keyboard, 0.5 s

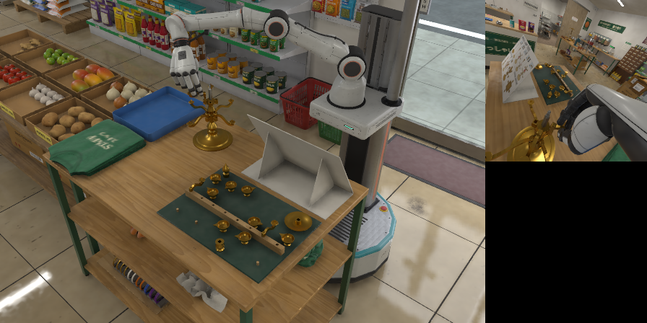R -201 969 1764, 22 97 -3, -1 -3 -100, 2, tips 22 53 175, 34 76 177, 10 76 177, -15 61 79, -31 60 72. Base. Camera 2041, -1 61 79, 100 1 0

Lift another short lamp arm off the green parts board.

> f1 x2
